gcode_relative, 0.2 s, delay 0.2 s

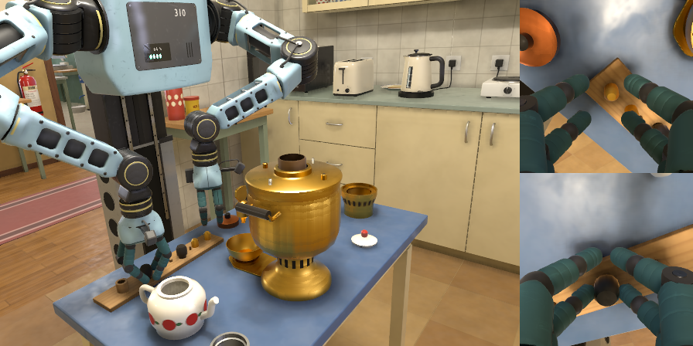R 268 -245 36, 0 0 -100, -33 -94 0, 6, tips 19 -11 131, 19 11 131, -19 18 131, -19 -18 131. L 237 -32 70, 0 0 -100, 77 -64 0, 28, tips 19 22 131, 19 -22 131, -19 -22 131, -19 22 131. Base. Camera 910 -620 476, -62 72 -33, 77 64 -6

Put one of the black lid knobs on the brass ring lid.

T1 G91 G1 X6.3 Y2.6 Z27.8 A0.0 B-0.2 C1.5 S5.8
T2 G91 G1 X0.0 Y0.0 Z0.0 A0.0 B0.0 C0.0 S27.4
